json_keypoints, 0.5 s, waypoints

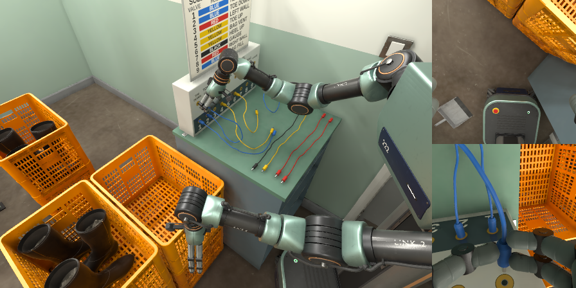R 628 -441 173, 35 0 -94, 56 81 20, 6, tips 0 -13 130, 12 10 131, -12 12 132. L 616 83 54, 0 0 -100, 0 -100 0, 126, tips 0 75 145, 12 -74 147, -12 -74 147. Base. Camera 528 388 823, 6 -69 -72, -100 -7 -2
{"right": {"points": [586.3, -440.4, 285.9, 620.5, -451.2, 170.7, 635.2, -429.9, 176.0], "thumb": [0.0, -12.5, 130.0], "index": [11.5, 10.3, 130.8], "middle": [-11.5, 11.5, 131.6]}, "left": {"points": [616.5, 82.9, 174.1, 616.4, 10.0, 54.0, 616.1, 156.1, 54.2], "thumb": [0.0, 75.1, 145.4], "index": [11.5, -74.1, 146.5], "middle": [-11.5, -74.1, 146.5]}, "base": [0.0, 0.0, 0.000]}

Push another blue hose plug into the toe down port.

{"right": {"points": [590.1, -444.0, 285.3, 627.0, -452.6, 171.0, 638.0, -436.4, 175.1], "thumb": [0.0, 2.5, 120.1], "index": [11.5, -1.8, 123.9], "middle": [-11.5, -3.5, 123.6]}, "left": {"points": [615.3, 83.1, 174.7, 615.2, 10.3, 54.6, 614.9, 156.4, 54.8]}, "base": [0.0, 0.1, 0.000]}
